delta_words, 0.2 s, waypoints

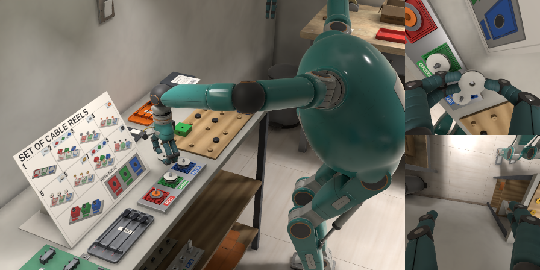R 309 784 2312, 0 100 0, -25 0 -97, 126, tips 0 -75 146, 12 74 147, -12 74 147. L -124 1003 1471, 0 100 0, -56 -1 83, 35, tips 0 27 129, 12 -25 130, -12 -25 130. Base. Camera 1058, 0 53 85, 100 0 0

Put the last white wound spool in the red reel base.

R right 0 L left 7 near 54 tipaway 0 close 15t500494498i500503499m500506498 B500500500
